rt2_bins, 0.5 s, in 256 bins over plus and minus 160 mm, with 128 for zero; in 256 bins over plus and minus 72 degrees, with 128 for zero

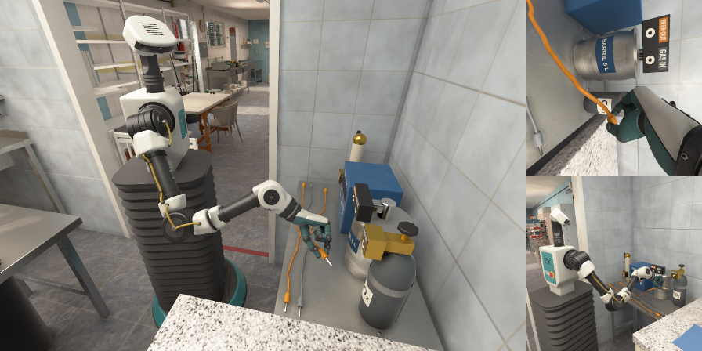R 536 -468 188, 22 -60 -76, 95 29 5, 3, tips 14 35 124, 16 61 125, 7 45 62, -10 43 56, -22 42 51. Base. Camera 346 -941 711, 4 87 -49, 100 -6 -1

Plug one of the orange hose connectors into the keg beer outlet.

0 162 202 153 133 121 179 255 128 128 128 128 128 128 128 128 128 128 128 128 128 128 128 128 128 128
